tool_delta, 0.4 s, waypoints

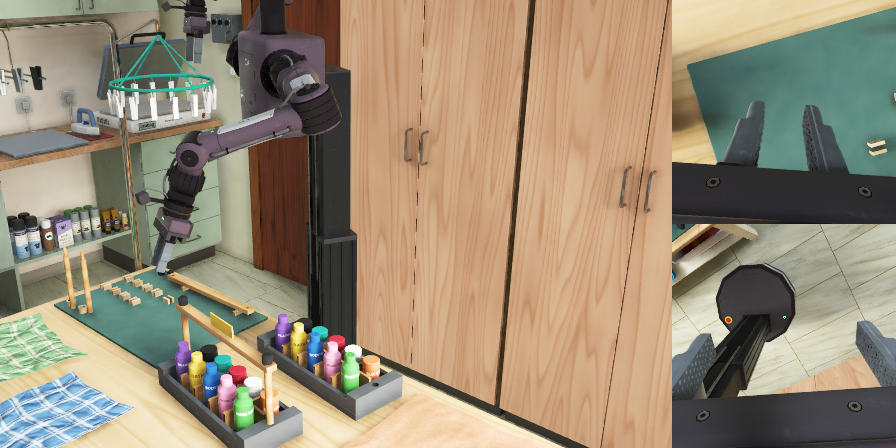R -436 262 2198, -9 99 -10, -39 6 92, 110. L -409 640 1490, -34 92 -18, -47 0 89, 30. Base. Camera 827, 0 34 94, 100 0 0

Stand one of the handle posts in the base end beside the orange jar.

R500500500500500500500 L558579513480502547500 B500500500
